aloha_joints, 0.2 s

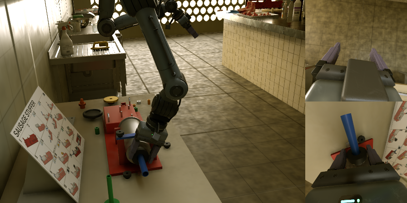R joints -9 69 -59 78 -45 -6 -3, 22 -520 75, -40 10 -91, -92 0 40, 61. L joints -15 7 0 125 -2 -70 2, 467 275 347, 64 6 -77, -3 -99 -10, 94. Torso joints 726. Base. Camera -101 -1440 643, 17 91 -37, 98 -20 -4
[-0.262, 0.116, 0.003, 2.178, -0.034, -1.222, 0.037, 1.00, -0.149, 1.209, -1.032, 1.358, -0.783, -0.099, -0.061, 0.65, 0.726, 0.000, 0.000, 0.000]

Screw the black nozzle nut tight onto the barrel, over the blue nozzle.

[-0.262, 0.111, 0.008, 2.178, -0.040, -1.223, 0.036, 1.00, 0.013, 1.079, -1.063, 1.159, -1.067, -0.117, -0.090, 0.48, 0.726, 0.000, 0.000, 0.000]
